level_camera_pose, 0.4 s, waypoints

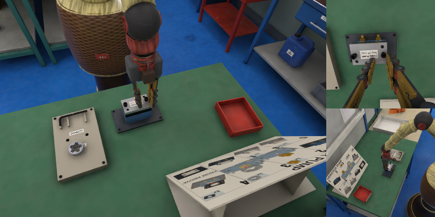R -30 519 420, 1 100 0, 93 -1 36, 28. Base. Camera 619, 4 80 60, 100 -5 0
R493630355501600500593499536028 B500500500

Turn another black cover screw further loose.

R489630364500600499593500537026
